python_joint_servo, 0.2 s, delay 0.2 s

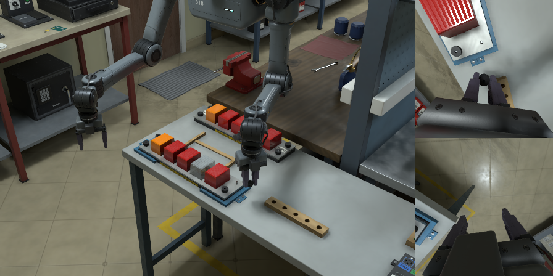R joints 21 3 3 67 -33 -87 -18, 541 -246 62, 0 0 -100, 73 -68 0, 80. L joints -4 0 17 101 11 -97 27, 388 373 87, 0 0 -100, -81 58 0, 23. Torso joints 638. Base. Camera 1496 1072 1154, -65 -51 -56, -62 79 -1
right.servo_j([0.370, 0.050, 0.047, 1.161, -0.575, -1.525, -0.313])
right.gripper.move(0.080)
left.servo_j([-0.071, 0.003, 0.291, 1.767, 0.193, -1.698, 0.471])
left.gripper.move(0.023)
torso.move(0.638)
base.move(0.000, 0.000, 0.000)

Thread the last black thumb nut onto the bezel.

right.servo_j([0.370, 0.050, 0.047, 1.162, -0.574, -1.524, -0.312])
left.servo_j([-0.191, -0.014, 0.145, 1.898, 0.135, -1.707, 0.674])
left.gripper.move(0.019)
